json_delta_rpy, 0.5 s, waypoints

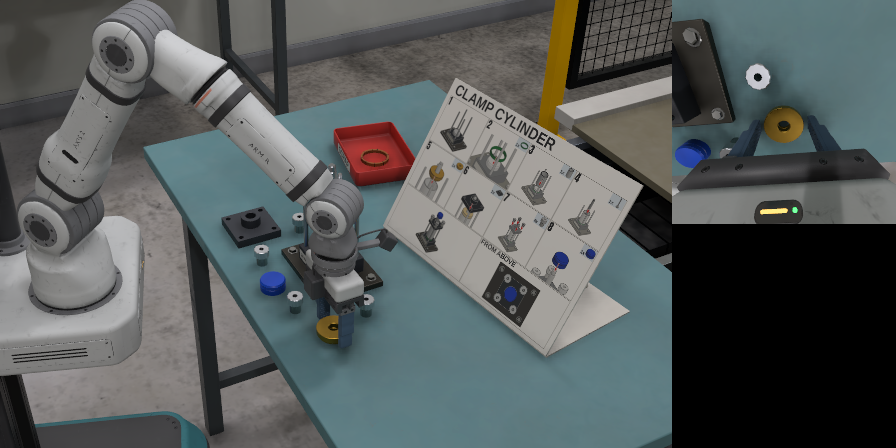R 494 -260 20, 0 0 -100, 32 -95 0, 67. Camera 336 -1386 1027, 12 81 -58, 99 -14 0

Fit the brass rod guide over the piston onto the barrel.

{"arm": {"position": {"x": 0.1, "y": 0.0, "z": 13.9}, "rotation": {"roll": 0.1, "pitch": 0.0, "yaw": 0.0}, "grip": 0.38}}
